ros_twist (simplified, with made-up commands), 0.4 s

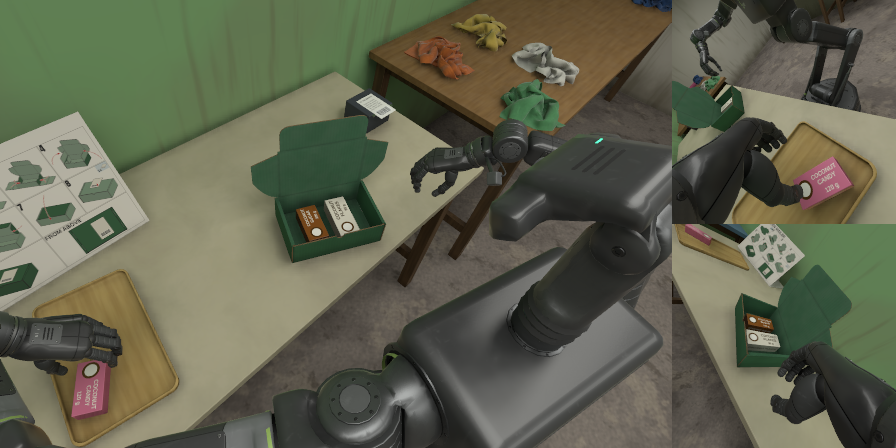R 420 -242 948, 7 8 -99, 68 72 10, 29, tips 15 25 124, 21 68 125, 4 69 125, -12 69 121, -28 72 109. L 357 551 900, 0 -1 -100, 24 97 -1, 66, tips 15 -6 124, 21 -87 125, 4 -87 125, -12 -87 121, -27 -90 109. Base. Camera -15 330 1644, 49 -36 -79, -48 -87 10

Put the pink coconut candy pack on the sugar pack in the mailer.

right_twist: {linear: {x: 0.000, y: 0.001, z: 0.000}, angular: {x: -0.01, y: 0.00, z: 0.00}}
right_gripper: {position: 0.028}
right_thumb: {thumb_x: 0.000, thumb_y: 0.000, thumb_z: 0.000}
right_index: {index_x: 0.000, index_y: 0.000, index_z: 0.000}
right_middle: {middle_x: 0.000, middle_y: 0.000, middle_z: 0.000}
right_ring: {ring_x: 0.000, ring_y: 0.000, ring_z: 0.000}
right_little: {little_x: 0.000, little_y: 0.000, little_z: 0.000}
left_twist: {linear: {x: -0.017, y: 0.057, z: -0.008}, angular: {x: 0.00, y: -0.02, z: -0.01}}
left_gripper: {position: 0.066}
left_thumb: {thumb_x: 0.000, thumb_y: 0.000, thumb_z: 0.000}
left_index: {index_x: 0.000, index_y: 0.000, index_z: 0.000}
left_middle: {middle_x: 0.000, middle_y: 0.000, middle_z: 0.000}
left_ring: {ring_x: 0.000, ring_y: 0.000, ring_z: 0.000}
left_little: {little_x: 0.000, little_y: 0.000, little_z: 0.000}
cmd_vel: {linear: {x: 0.000, y: 0.000}, angular: {z: 0.000}}
